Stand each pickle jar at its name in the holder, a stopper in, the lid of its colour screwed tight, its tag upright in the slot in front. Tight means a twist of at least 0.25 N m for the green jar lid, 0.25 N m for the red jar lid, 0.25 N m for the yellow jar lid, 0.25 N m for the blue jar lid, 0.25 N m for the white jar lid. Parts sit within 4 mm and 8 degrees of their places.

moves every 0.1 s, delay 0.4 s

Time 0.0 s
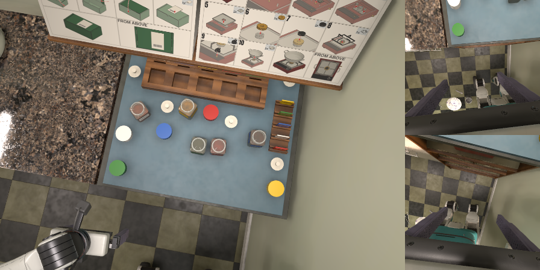C581 R494735171500600500599500489128e562701174 L431721215500600500599500489128e372686184

hold
B500500503
B500500512
B500500525
R499500500 L499500500 B500500537
B500500547
L499500500 B500500556
B500500564
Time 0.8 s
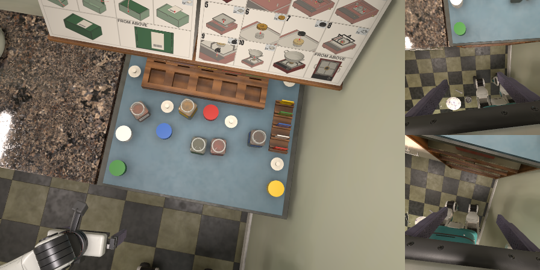C581 R492735172500600500600500493128e559701177 L427721214500600500600500493128e369686180

R499500500 L499500499 B500500570
B500500574
B500500575
B500500575
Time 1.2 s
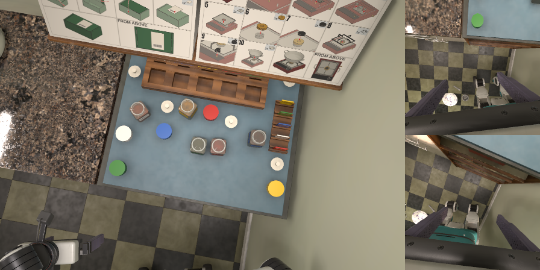C581 R477735176500600500599500513128e545701192 L406721205500600500599500513128e357686163

B500500573
B500500569
B500500563
B500500555
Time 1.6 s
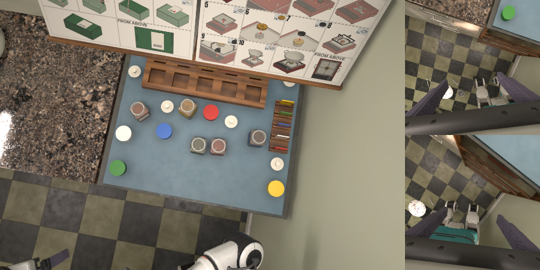C581 R462735177500600500595500532128e521701209 L386721191500600500595500532128e345686137

B500500545
B500500534
L501500501 B500500523
R501500501 B500500511
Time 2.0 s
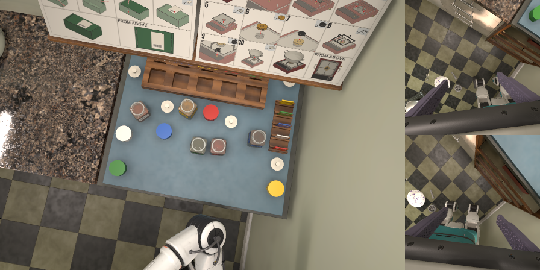C581 R447735176500600500586500550128e499701218 L370721174500600500586500550128e340686113

L501500501 B504500503
B512500500
B524500500
L498501502 B535500500
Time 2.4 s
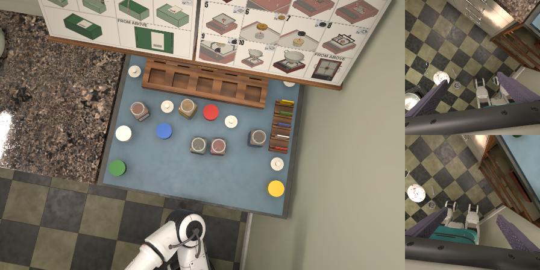C581 R441735174500600500582500557128e490701220 L365721167500600500582500557128e340686104

B544500501
B552500501
R500500500 B558500501
B562500501
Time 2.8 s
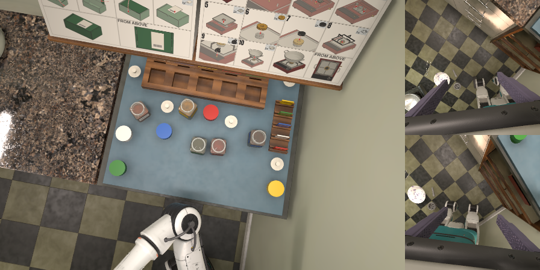C581 R436735182500600500582500557128e485701228 L360721175500600500582500557128e335686112

B564500501
B565500501
B563500501
B560500501
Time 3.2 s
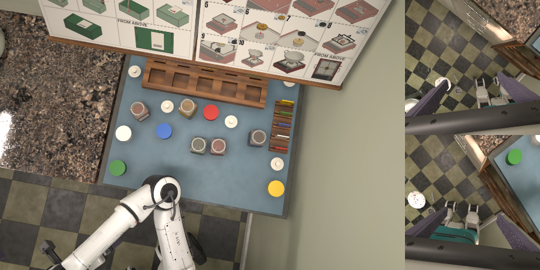C581 R422735203500600500582500557128e471701249 L345721195500600500582500557128e321686132

B554500500
B547500500
B538500500
B528500501
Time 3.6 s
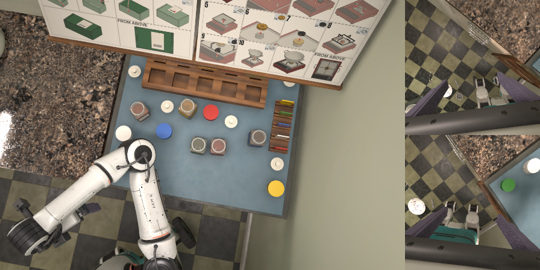C581 R405735226500600500582500557128e454701272 L329721218500600500582500557128e305686155

B517500501
B507500500
B501500495
B499500486
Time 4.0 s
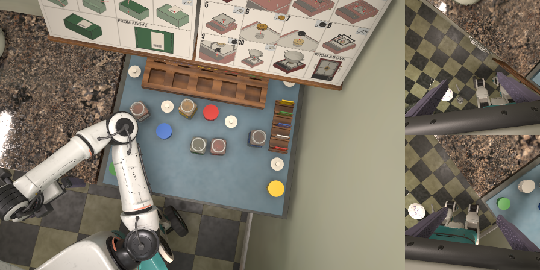C581 R395735240500600500582500557128e444701286 L318722233500600500582500557128e295686169

B500500476
B501500467
R501500501 B501500458
L501500501 B500500450
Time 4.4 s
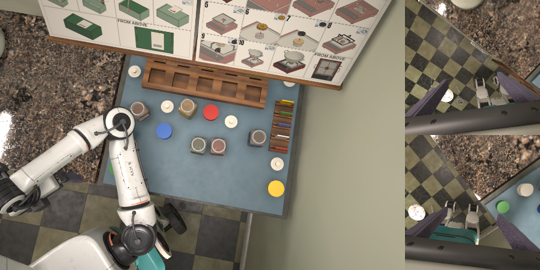C581 R396735242500600500583500555128e445701287 L320721236500600500584500555128e294686173

B500500443
B500500437
B500500431
B500500427
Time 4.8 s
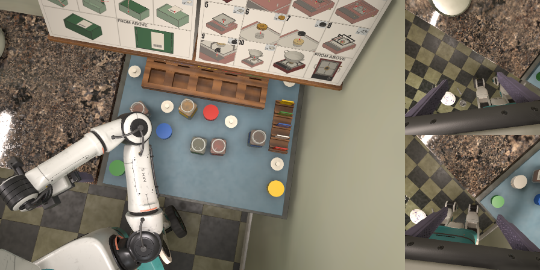C581 R407735244500600500590500543128e460701283 L330721249500600500590500543128e295686188

L501500500 B500500423
B500500421
B500500421
B500500422
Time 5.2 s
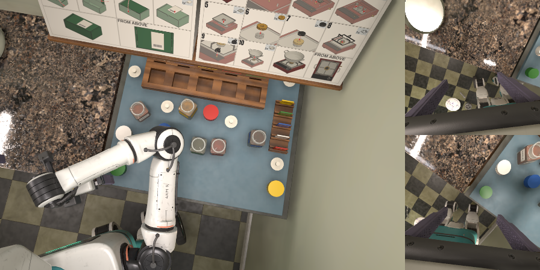C581 R423735244500600500597500523128e483701271 L349721266500600500597500523128e302686213

B500500424
B500500426
B500500430
B500500436
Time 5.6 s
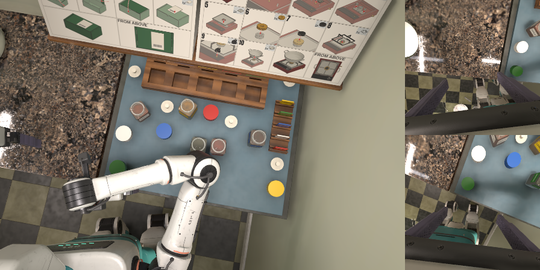C581 R441735241500600500600500498128e506701252 L375721279500600500600500498128e316686240

B500500442
B500500449
B500500457
L499500500 B500500466
